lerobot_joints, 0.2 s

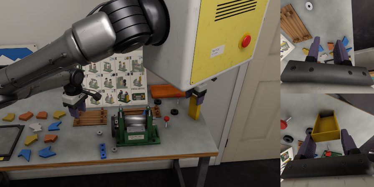R joints 40 58 -108 126 27 -65 -1, 201 -256 126, 0 -1 -100, -100 2 0, 62. L joints 48 57 -88 114 55 -71 91, 372 273 189, 0 0 -100, -47 88 0, 35. Torso joints 702. Base. Camera -422 521 830, 66 -48 -57, -59 -81 -1
{"right_j1.pos": 40.5, "right_j2.pos": 57.9, "right_j3.pos": -108.3, "right_j4.pos": 125.6, "right_j5.pos": 27.5, "right_j6.pos": -65.4, "right_j7.pos": -0.7, "right_grip.pos": 66, "left_j1.pos": 48.2, "left_j2.pos": 56.8, "left_j3.pos": -87.6, "left_j4.pos": 114.3, "left_j5.pos": 54.7, "left_j6.pos": -70.5, "left_j7.pos": 91.4, "left_grip.pos": 37, "t1.pos": 701.9, "forward.pos": 0.0, "left.pos": 0.0, "turn_left.pos": 0.0}

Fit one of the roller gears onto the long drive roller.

{"right_j1.pos": 42.8, "right_j2.pos": 58.5, "right_j3.pos": -108.2, "right_j4.pos": 128.8, "right_j5.pos": 30.1, "right_j6.pos": -68.8, "right_j7.pos": 0.2, "right_grip.pos": 66, "left_j1.pos": 48.2, "left_j2.pos": 56.7, "left_j3.pos": -87.6, "left_j4.pos": 114.1, "left_j5.pos": 54.7, "left_j6.pos": -70.4, "left_j7.pos": 91.4, "left_grip.pos": 37, "t1.pos": 703.1, "forward.pos": 0.0, "left.pos": -0.2, "turn_left.pos": 0.0}
